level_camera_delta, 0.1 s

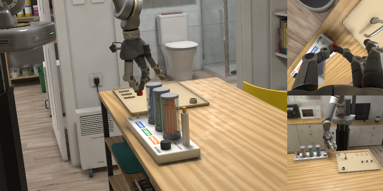R -45 394 1687, 7 100 6, 58 -8 81, 5, tips 0 -16 175, 30 95 176, 0 13 178, -30 107 171. Base. Camera 534, -2 25 97, 100 7 0

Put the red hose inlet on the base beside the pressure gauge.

R491518456500494500495t500512495i500500500m500480491r500501500 B500500500
